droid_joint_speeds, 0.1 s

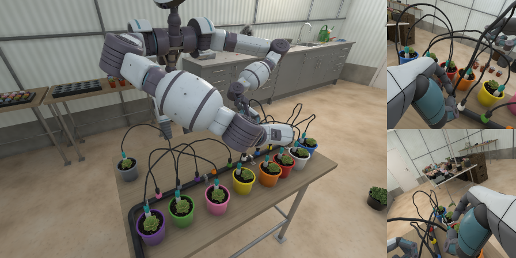R joints 114 22 -120 63 -2 51 146, 793 74 253, -58 53 -62, 67 75 2, 10, tips 24 36 133, 26 80 135, 9 54 92. L joints 96 58 -111 132 2 -65 155, 615 126 137, 41 -58 -70, -82 -58 1, 0, tips 26 -44 133, 30 -72 136, 9 -56 79. Torso joints 506. Base. Camera 1145 -427 637, -75 37 -54, 46 89 -3

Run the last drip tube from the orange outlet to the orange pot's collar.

[0.47, 0.68, -0.28, 1.30, -0.05, -1.08, 0.31, 0.91, 0.000, 0.000, 0.000, 0.000, 0.000, 0.000, 0.000, 0.000, 0.000, -0.28, -0.38, 0.45, 0.02, 0.20, -0.57, -0.07, 1.00, 0.000, 0.000, 0.000, 0.000, 0.000, 0.000, 0.000, 0.000, 0.000, -0.008, 0.000, 0.000, 0.00]
